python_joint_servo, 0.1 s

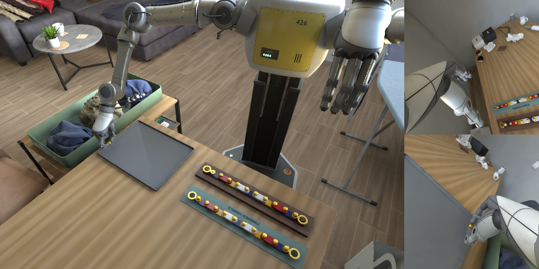R joints 14 86 -66 82 -10 1 103, 494 -636 40, 1 0 -100, 100 -3 1, 2, tips 18 40 122, 18 67 123, 7 48 68, -11 46 60. L joints 100 63 -58 123 83 -96 81, 581 127 582, 0 0 -100, -100 0 0, 104, tips 9 10 133, 25 -112 135, 6 -113 135, -11 -113 131. Torso joints 774. Base. Camera 1056 45 863, -66 -27 -71, -37 93 -1
right.servo_j([0.250, 1.505, -1.152, 1.434, -0.174, 0.020, 1.806])
right.gripper.move(0.002)
right.move_thumb(0.018, 0.040, 0.122)
right.move_index(0.018, 0.067, 0.123)
right.move_middle(0.007, 0.048, 0.068)
right.move_ring(-0.011, 0.046, 0.060)
left.servo_j([1.744, 1.096, -1.015, 2.141, 1.456, -1.680, 1.418])
left.gripper.move(0.104)
left.move_thumb(0.009, 0.010, 0.133)
left.move_index(0.025, -0.112, 0.135)
left.move_middle(0.006, -0.113, 0.135)
left.move_ring(-0.011, -0.113, 0.131)
torso.move(0.774)
base.move(0.000, 0.000, 0.000)

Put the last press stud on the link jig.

right.servo_j([0.312, 1.567, -1.229, 1.564, -0.170, -0.059, 1.845])
right.gripper.move(0.000)
right.move_thumb(0.018, 0.045, 0.120)
right.move_index(0.019, 0.062, 0.121)
